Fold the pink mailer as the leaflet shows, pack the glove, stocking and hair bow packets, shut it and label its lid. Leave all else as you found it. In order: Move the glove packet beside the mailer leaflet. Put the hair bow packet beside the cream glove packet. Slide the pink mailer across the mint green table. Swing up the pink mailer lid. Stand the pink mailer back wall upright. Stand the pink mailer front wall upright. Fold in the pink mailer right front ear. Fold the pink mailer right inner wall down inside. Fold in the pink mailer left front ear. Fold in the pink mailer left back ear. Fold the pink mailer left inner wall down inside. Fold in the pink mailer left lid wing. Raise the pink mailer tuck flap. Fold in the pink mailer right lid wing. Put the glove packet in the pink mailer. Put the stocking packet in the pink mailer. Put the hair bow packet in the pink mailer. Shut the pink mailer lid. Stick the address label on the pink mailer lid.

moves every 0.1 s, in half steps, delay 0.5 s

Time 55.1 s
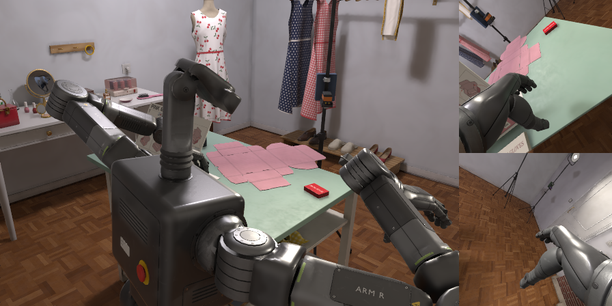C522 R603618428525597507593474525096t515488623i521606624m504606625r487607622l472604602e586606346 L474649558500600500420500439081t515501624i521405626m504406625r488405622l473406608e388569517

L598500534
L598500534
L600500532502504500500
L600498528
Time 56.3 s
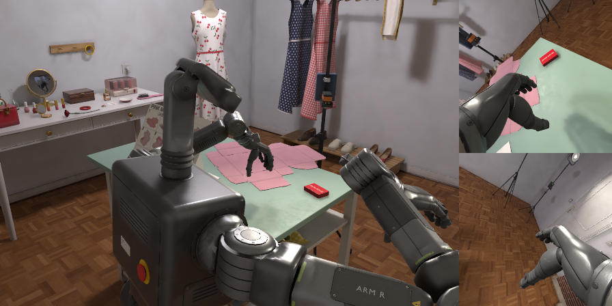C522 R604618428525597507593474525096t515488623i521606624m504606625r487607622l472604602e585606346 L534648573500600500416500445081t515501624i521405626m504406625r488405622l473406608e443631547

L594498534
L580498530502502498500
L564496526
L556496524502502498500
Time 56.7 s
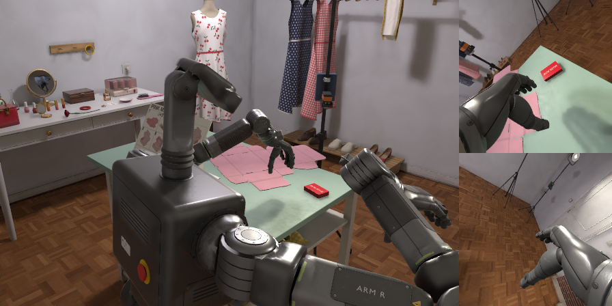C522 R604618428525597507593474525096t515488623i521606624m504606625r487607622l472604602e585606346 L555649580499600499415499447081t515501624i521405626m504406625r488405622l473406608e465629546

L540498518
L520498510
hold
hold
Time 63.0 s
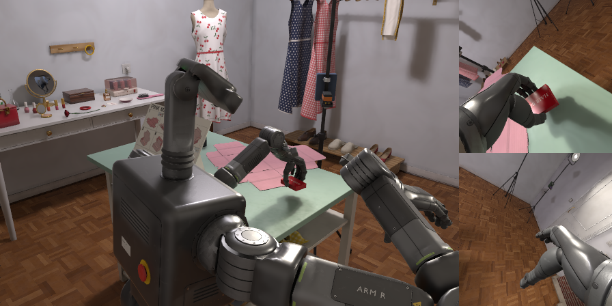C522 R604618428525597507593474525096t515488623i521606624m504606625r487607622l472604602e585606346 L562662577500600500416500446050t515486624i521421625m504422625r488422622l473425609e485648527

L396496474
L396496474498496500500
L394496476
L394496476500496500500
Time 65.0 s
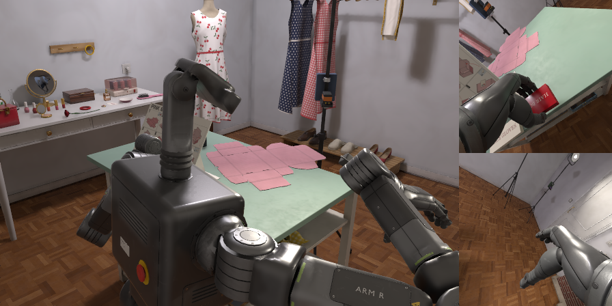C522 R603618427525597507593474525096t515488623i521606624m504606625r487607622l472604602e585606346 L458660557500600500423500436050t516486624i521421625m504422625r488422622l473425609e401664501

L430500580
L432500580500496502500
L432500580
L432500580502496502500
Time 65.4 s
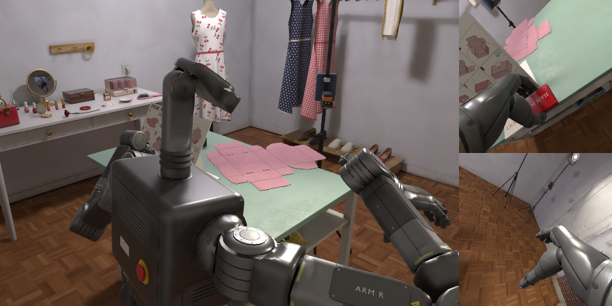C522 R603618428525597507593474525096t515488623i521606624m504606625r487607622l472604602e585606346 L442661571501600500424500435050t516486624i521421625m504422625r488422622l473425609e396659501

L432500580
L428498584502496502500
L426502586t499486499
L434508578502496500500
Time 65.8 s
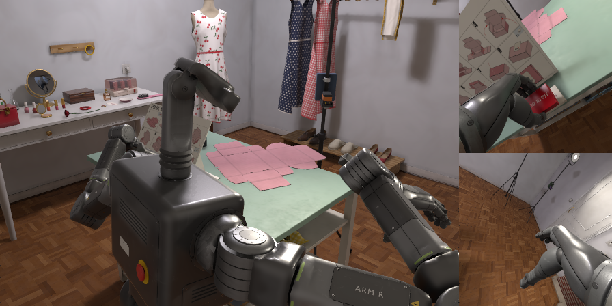C522 R603618428525597507593474525096t515488623i521606624m504606625r487607622l472604602e585606346 L428661588501600499426500433050t516486624i521421625m504422625r488422622l473425609e395653509

L448518566
L468534542502498502500
L488546522
L500552508
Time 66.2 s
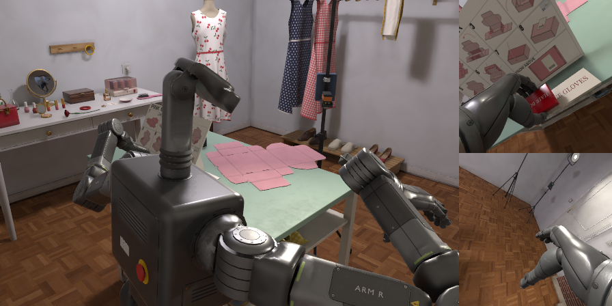C522 R603618428525597507593474525096t515488623i521606624m504606625r487607622l472604602e585606346 L413662605501600499427500431050t516486624i521421625m504422625r488422622l473425609e395644518

R502500498 L504542502
L502526500
hold
hold
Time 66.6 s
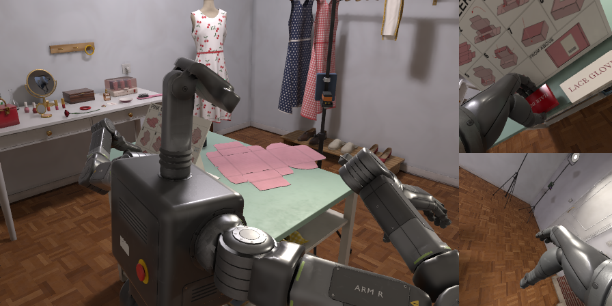C522 R603618428525597507593474525096t515488623i521606624m504606625r487607622l472604602e585606346 L403667616501600499428500430050t516486625i521421625m504422625r488422622l473425609e397634528

hold
hold
L502498500
hold
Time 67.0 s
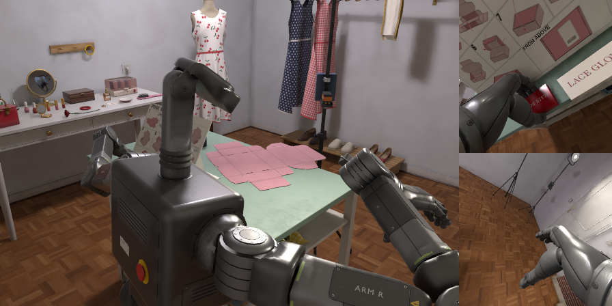C522 R603618428525597507593474525096t515488623i521606624m504606625r487607622l472604602e585606346 L403674617500600500428500430050t516486625i521421625m504422625r488422622l473425609e399636528

hold
hold
hold
hold
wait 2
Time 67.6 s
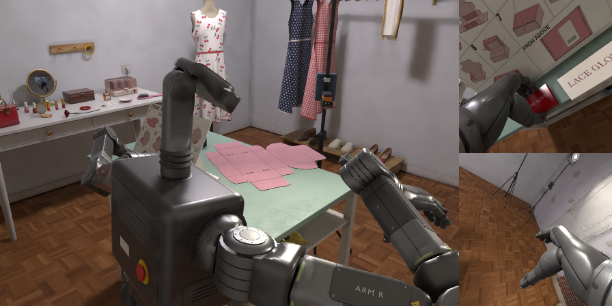C522 R603618428525597507593474525096t515488623i521606624m504606625r487607622l472604602e585606346 L403674618500600500428500430050t516486625i521421625m504422625r488422622l473425609e399635529

hold
Lt500493499i500503500m500503499r500501500
Lt501500500i500501500m500501500r500501500
Lt500501500i500499500m500499500r500499500l500499500
Lt500501500i500498500m500498500r500498500l500498500
Lt500501500i500497500m500497500r500497500l500497500
Lt500502500i500497500m500497500r500496500l500496500
Lt500507500i500493500m500493500r500491500l500488500
Lt499506500i500495500l500488499
Ll500492499
Lt499501500i500499500
Lm500499500
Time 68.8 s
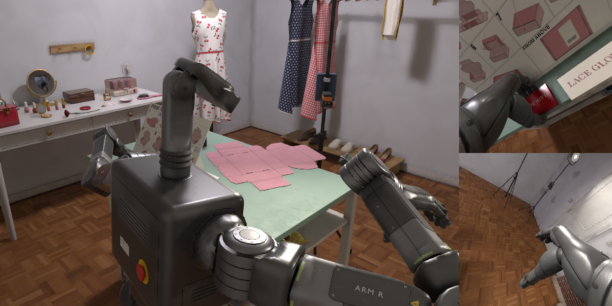C522 R603618428525597507593474525096t515488623i521606624m504606625r487607622l472604602e585606346 L403675618500600500428500430055t516489625i521418625m504419625r488420622l472423609e399635529

Lt500499500
L502486498
L500466496
L502444490
L504428480
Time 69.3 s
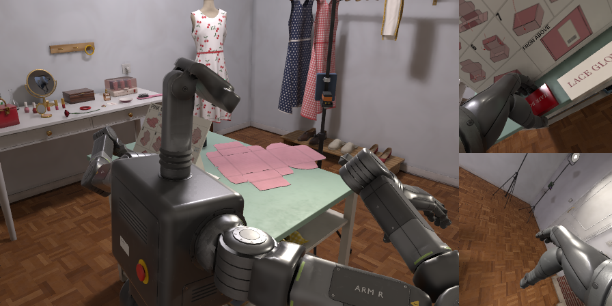C522 R603618428525597507593474525096t515488623i521606624m504606625r487607622l472604602e585606346 L403675618500600500428500430068t515495625i521413625m504413625r488412622l472410609e399635529

L510426470
L520436460
L536450446500502498500
L554458430
L566466420500504498500
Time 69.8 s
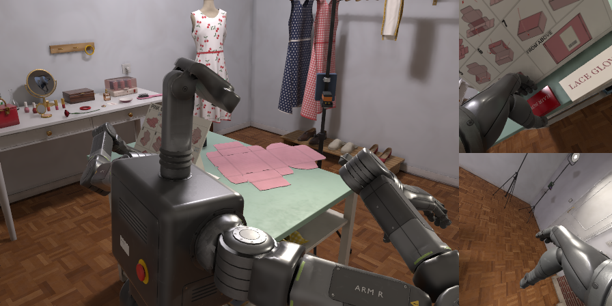C522 R603618428525597507593474525096t515488623i521606624m504606625r487607622l472604602e585606346 L403669617500600500428500430067t515494625i521412625m504412625r488412622l472410609e398634528

L570472420502504498500
L570478422502504496500
L568480424500504496500
L568480424500504496500e500528470
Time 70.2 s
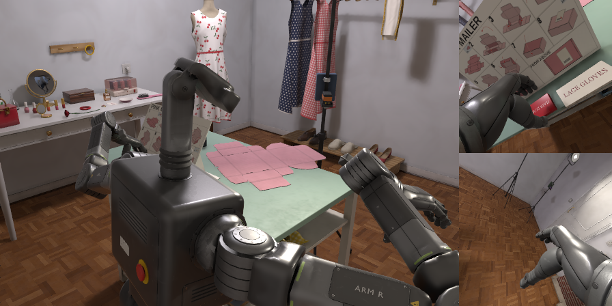C522 R603618428525597507593474525096t515488623i521606624m504606625r487607622l472604602e585606346 L407656609501600501428501430067t515494625i521412625m504412625r488412622l472410609e395637524

L570480424502504496500e496522470
L568480424502504496500e484510468
L568480424500506496500e486506474
L568478424500506496500
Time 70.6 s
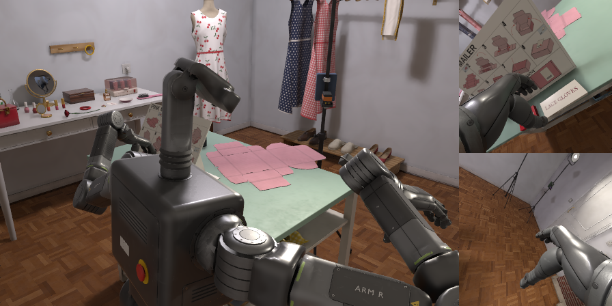C522 R603618428525597507593474525096t515488623i521606624m504606625r487607622l472604602e585606346 L420650593502600503427503432067t515494625i521412625m504412625r488412622l472410609e395647516

L570480426
L572480430502504496500e486492490
L578480434502504496500e482482498
L580482442502506496500
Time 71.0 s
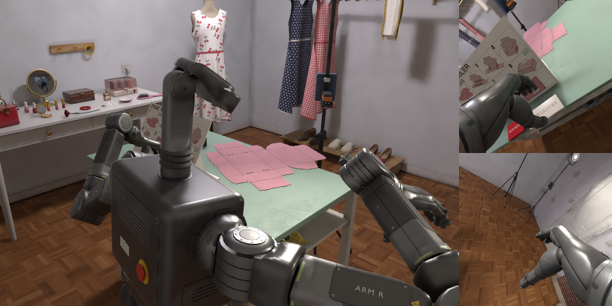C522 R603618428525597507593474525096t515488623i521606624m504606625r487607622l472604602e585606346 L434646578504600504425506434067t515494625i521412625m504412625r488412622l472410609e394652509

L584484450502506496500
L588484456502506496500
L594484460502506494500
L596484462502508494500
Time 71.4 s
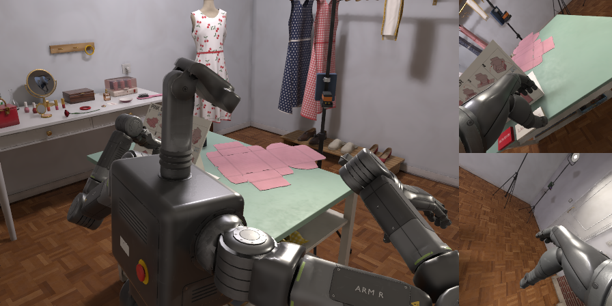C522 R603618428525597507593474525096t515488623i521606624m504606625r487607622l472604602e585606346 L448642563506600505423508436067t515494625i521412625m504412625r488412622l472410609e392653507

L594484464502508494500
L594484464502506494500
L594486464502506494500
L596484464504506494500
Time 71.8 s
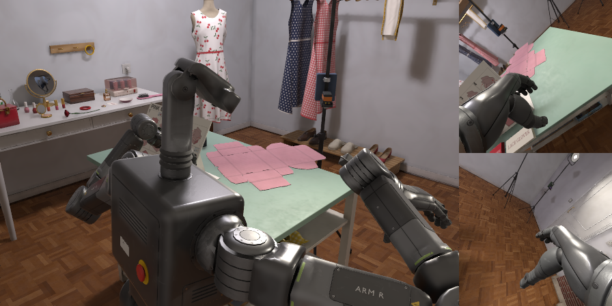C522 R603618427525597507593474525096t515488623i521606624m504606625r487607622l472604602e585606346 L465639552508599507421511439067t515494625i521412625m504412625r488412622l472410609e392649511

L596484464504506494500
L596484464504506494500
L594484464502506494500
L594484464502506494500e576290530
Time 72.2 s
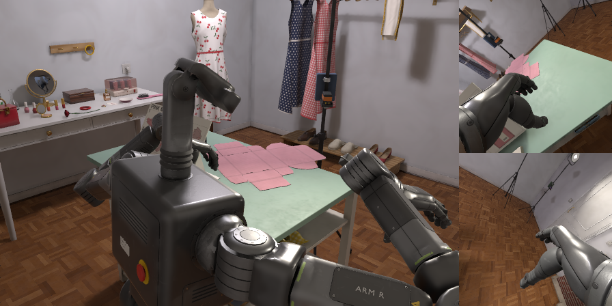C522 R603618428525597507593474525096t515488623i521606624m504606625r487607622l472604602e585606346 L484636544512599508419514443067t515494625i521412625m504412625r488412622l472410609e396638524

L594484464502508494500e598326514
L596486462502508494500e612370508
L598482464504508494500
L596484462504508492500
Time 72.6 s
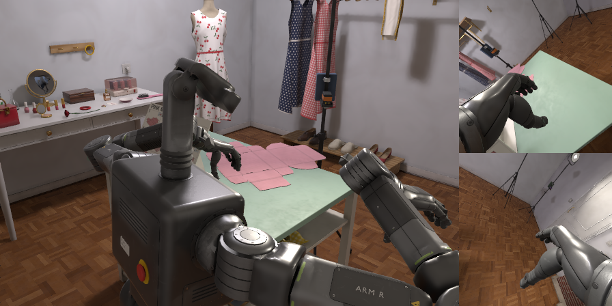C522 R603618428525597507593474525096t515488623i521606624m504606625r487607622l472604602e585606346 L504634537516598510417518447067t515494625i521412625m504412625r488412622l472410609e402612538

L596482462502508492500
L576486470
L540492484
L508496496
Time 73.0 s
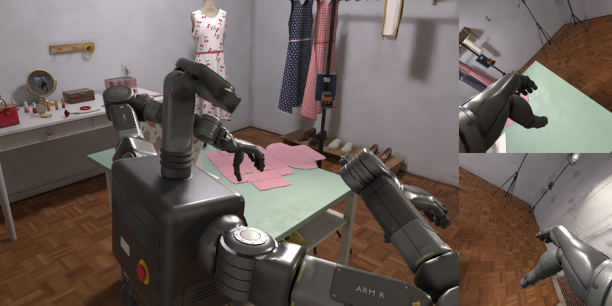C522 R604618428525597507593474525096t515488623i521606624m504606625r487607622l472604602e585606346 L523631530519598511415521451067t515494625i521412625m504412625r488412622l472410609e420574543

hold
hold
hold
hold
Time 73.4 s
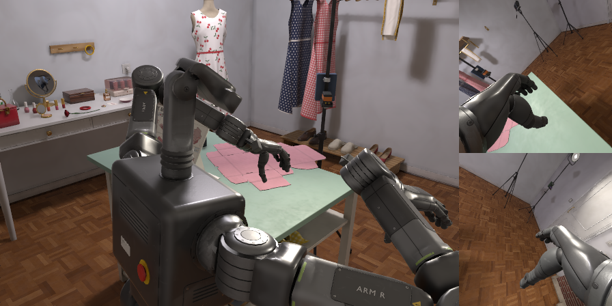C522 R604618428525597507593474525096t515488623i521606624m504606625r487607622l472604602e585606346 L541628523522597511414525456067t515494625i521412625m504412625r488412622l472410609e443561541

L500498500
hold
hold
hold
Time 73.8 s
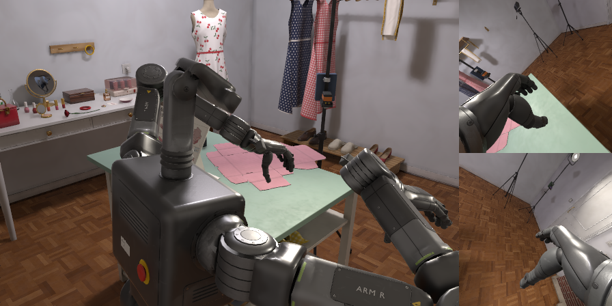C522 R604618428525597507593474525096t515488623i521606624m504606625r487607622l472604602e585606346 L543628522523597511414526456067t515494625i521412625m504412625r488412622l472410609e444561541

R498498500
R496500502502500502500
R492502508506500504500
R488504514510498508500e498496498
R482508520516498514500e498498494
R476510524520498518500e498500494
R468514530524498524500e498502494
R462512534528500528500e496496494
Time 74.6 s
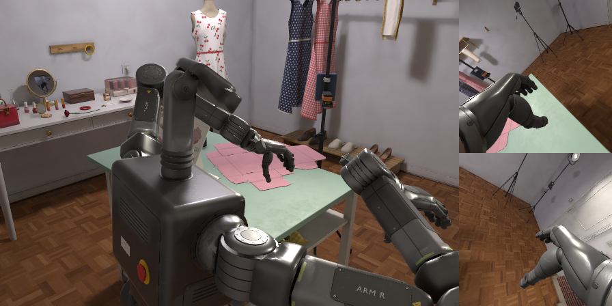C522 R604618428524597507593474525096t515488623i521606624m504606625r487607622l472604602e585606346 L543628522523597511414526456067t515494625i521412625m504412625r488412622l472410609e444561541

R454512538530502534500e498498492
R446512540534502542500e496498490 L498500500
R440508542538504550500e494498488
R436502542538510556500e494494488
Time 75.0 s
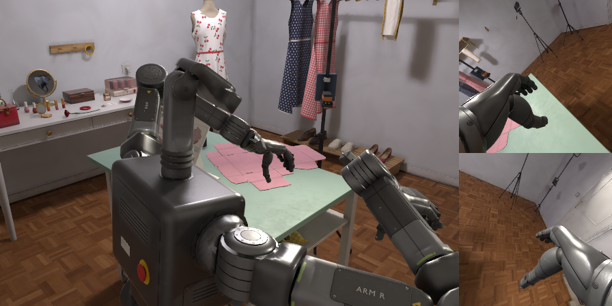C522 R600620432516597517595480524096t515488623i521606624m504606625r487607622l472604602e585607346 L543628522523597511414525456067t515494625i521412625m504412625r488412622l472410609e444561541

R430496542538512564500e494494488
R426488540540516574500e492496488
R426478538538520582500e494500486
R426466534536524590500e494500486
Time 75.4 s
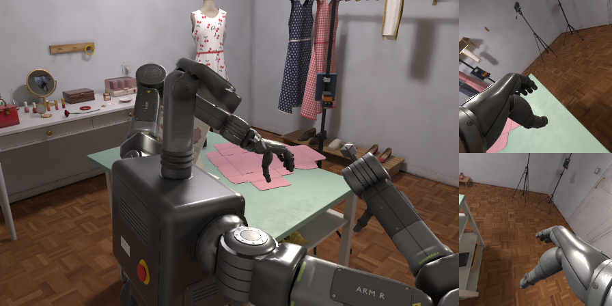C522 R590623441493592538598499521096t515488623i521606624m504606625r487607622l472604602e585606344 L543628522523597511414526456067t515494625i521412625m504412625r488412622l472410609e444561541

R432456532532528598500e494498488
R440448528530532606500e492500484
R452438524526534614500e490496482
R466434520519534620500e492498482
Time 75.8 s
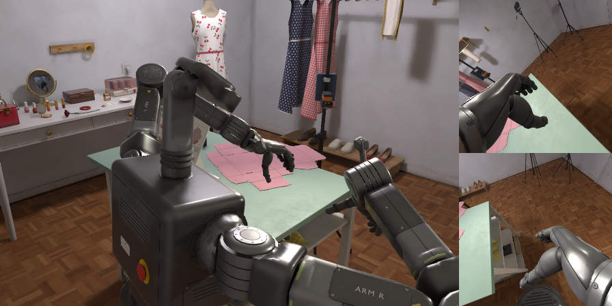C522 R575622450461568562591537517096t515488623i521606624m504606625r487607622l472604602e583605342 L543628522523597511414526456067t515494625i521412625m504412625r488412622l472410609e444561541

R484428516517536628500e490498484
R502430514513536634500e490498482
R520432510511536638500e490500484
R536440506507534642500e490498484
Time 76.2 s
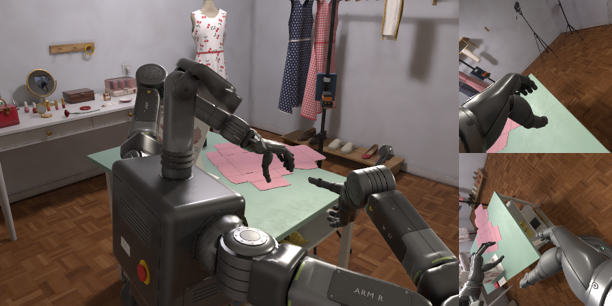C522 R561612458446516583552584517096t515488623i521606624m504606625r487607622l472604602e582605340 L543628522523597511414526456067t515494625i521412625m504412625r488412622l472410609e444561541

R550452500507532642500e490502484
R564456498511530648500e490496486
R574464496515530648500e494502492
R580472498519530638500e500504500
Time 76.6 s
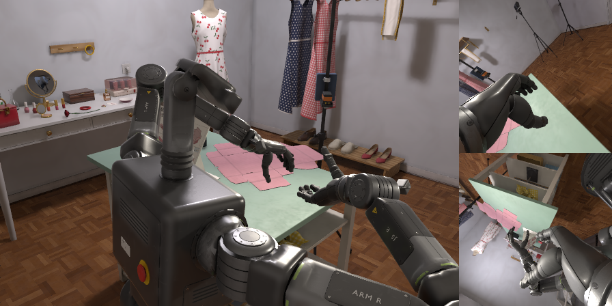C522 R558596462478469592474593525096t515488623i521606624m504606625r487607622l472604602e580604336 L543628522523597511414526456067t515494625i521412625m504412625r488412622l472410609e444561541

R578482500523530624500e508512512
R572486504526530606500e514512522
R568500506522532592500e518512532
R562512506516532582500e520516538
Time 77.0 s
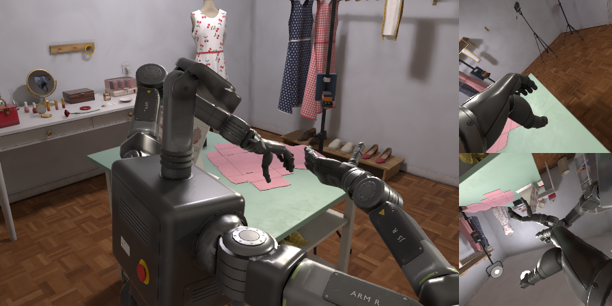C522 R570586463535470589414527543096t515488623i521606624m504606625r487607622l472604602e578604333 L543628522523597511414526456067t515494625i521412625m504412625r488412622l472410609e444561541

R552530506510532576500e522520540
R542546502504532572500e520522540
R532556500498530568500e518520538
R520564496494528564500e516520534
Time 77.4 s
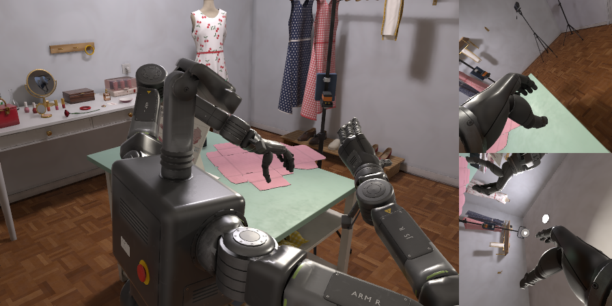C522 R588583462565505575438448558096t515488623i521606624m504606625r487607622l472604602e579605335 L543628522523597511414526456067t515494625i521412625m504412625r488412622l472410609e444561541

R508570492490526560500e514520532
R498570488486524554500e510518534
R490568486484520550500e508518530
R484564484482518546500e508516528
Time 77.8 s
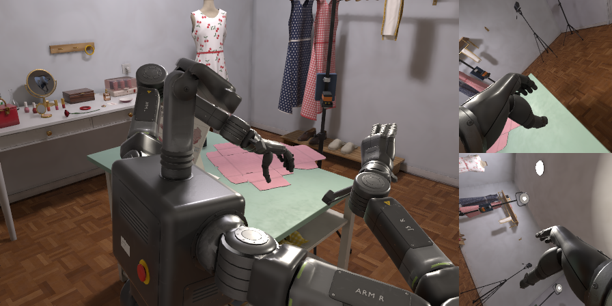C522 R600590463569539561490421561096t515488623i521606624m504606625r487607622l472604602e584608342 L543628522523597511414526456067t515494625i521412625m504412625r488412622l472410609e444561541

R480560484482516540500e508516526
R476552482482514536500e506514524
R474546482482510532500e504514522
R476536482484508526500e502510520
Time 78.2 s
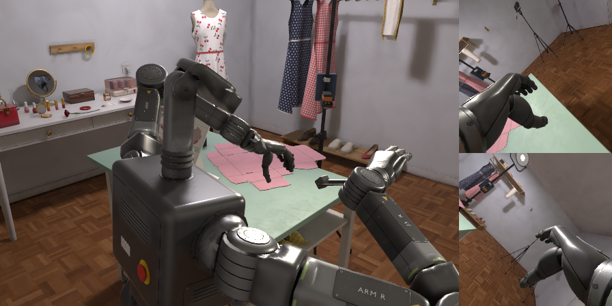C522 R602606461555570546535431563096t515488623i521606624m504606625r487607622l472604602e586612349 L543628522523597511414526456067t515494625i521412625m504412625r488412622l472410609e444561541

R478528484486506520500e502508516
R482522486488506516500e502506514
R484516490490504512500e502506510
R490508494494502508500
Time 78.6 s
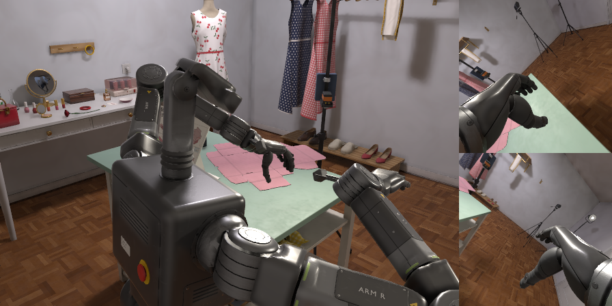C522 R598619457535588531560453565096t515488623i521606624m504606625r487607622l472604602e587616354 L543628522523597511414526456067t515494625i521412625m504412625r488412622l472410609e444561541

R494502496
hold
hold
hold
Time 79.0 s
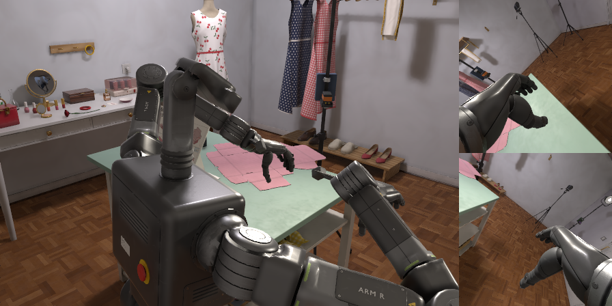C522 R593626453522595520569470566096t515488623i521606624m504606625r487607622l472604602e588618357 L543628522523597511414526456067t515494625i521412625m504412625r488412622l472410609e444561541

hold
hold
hold
hold
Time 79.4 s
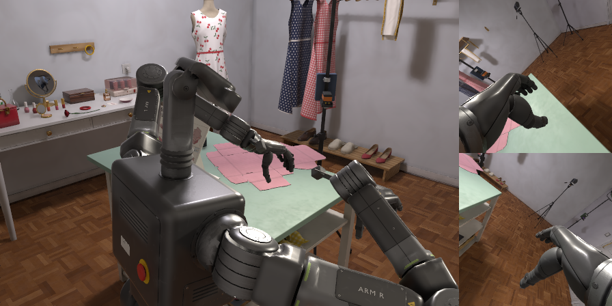C522 R592628452519597518571474566096t515488623i521606624m504606625r487607622l472604602e588618358 L543628522523597511414526456067t515494625i521412625m504412625r488412622l472410609e444561541

B502498503
B506491511
R500498498 B513481523
L506498496502500500500 B521471535
B527462545
B532456552
B536451558
B538449562
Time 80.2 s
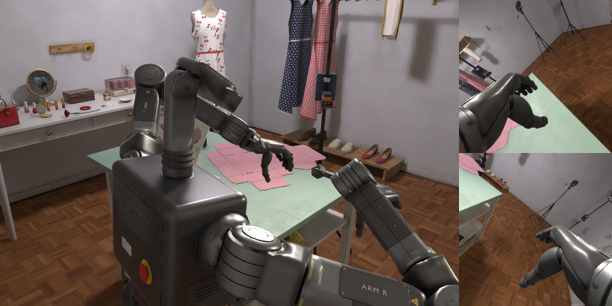C522 R593627454519597518569474567096t515488623i521606624m504606625r487607622l472604602e590618359 L542628523523597511415526454067t515494625i521412625m504412625r488412622l472410609e444561540

B538450562
B537451561
B535454557
B531458551
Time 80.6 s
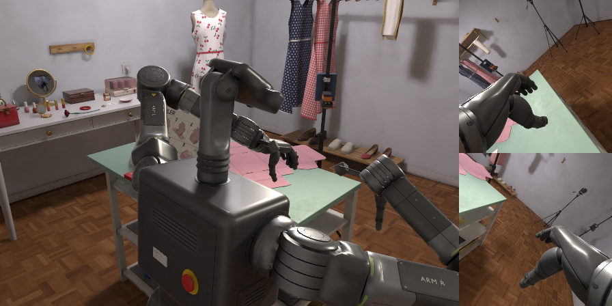C522 R607628464516597521559474576096t515488623i521606624m504606625r487607622l472604602e615618368 L548628525521596516422526443067t515494625i521412625m504412625r488412622l472410609e447560529

B526465542
B519473532
B512483521
B505493510
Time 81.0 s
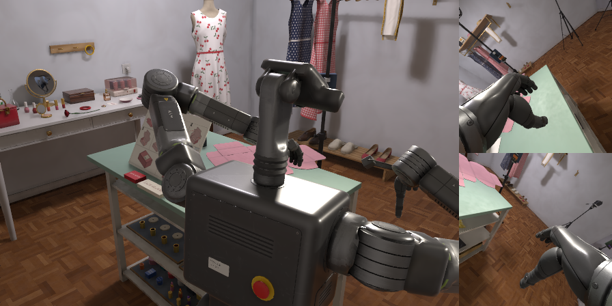C522 R623628482511597523544474586096t515488623i521606624m504606625r487607622l472604602e648618389 L553628531518597519435526429067t515494625i521412625m504412625r488412622l472410609e453561515

B504496506
B509492513
B517484525
B526477536
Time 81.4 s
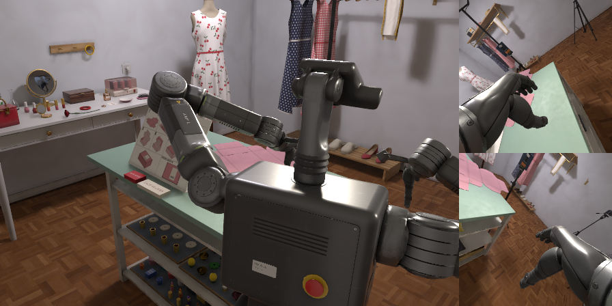C522 R632628494508597524533474591096t515488623i521606624m504606625r487607622l472604602e670618408 L557628534515597521443526422067t515494625i521412625m504412625r488412622l472410609e459561506

B533470546
B539466554
B544463561
B548460566
